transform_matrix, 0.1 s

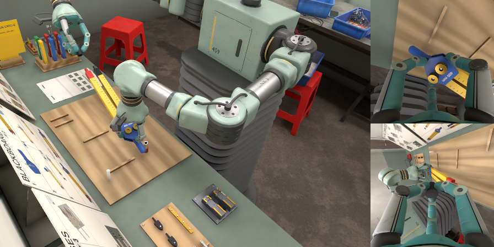R 502 -302 1095, 14 78 -61, -58 -44 -68, 13, tips 0 -15 147, 12 7 146, -13 7 147. L 478 -19 914, -6 -6 -100, 83 -56 -2, 50, tips 0 39 146, 17 -10 145, -34 -20 146. Base. Camera 855 556 1586, -54 -51 -67, -74 66 10
right matrix: 0.800 -0.584 0.139 0.502 -0.454 -0.437 0.776 -0.302 -0.392 -0.684 -0.615 1.095; gripper: 0.013; thumb: 0.000 -0.015 0.147; index: 0.012 0.007 0.146; middle: -0.013 0.007 0.147
left matrix: 0.555 0.829 -0.060 0.478 0.828 -0.558 -0.058 -0.019 -0.082 -0.018 -0.997 0.914; gripper: 0.050; thumb: 0.000 0.039 0.146; index: 0.017 -0.010 0.145; middle: -0.034 -0.020 0.146
base: 0.000 0.000 0.000

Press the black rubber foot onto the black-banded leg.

right matrix: 0.800 -0.584 0.139 0.502 -0.454 -0.436 0.777 -0.302 -0.392 -0.685 -0.614 1.095; gripper: 0.000; thumb: 0.000 -0.006 0.142; index: 0.002 0.001 0.140; middle: -0.001 -0.001 0.141
left matrix: 0.616 0.784 -0.078 0.541 0.744 -0.612 -0.269 -0.005 -0.258 0.108 -0.960 0.923; gripper: 0.036; thumb: 0.000 0.026 0.143; index: 0.012 -0.009 0.143; middle: -0.019 -0.006 0.140
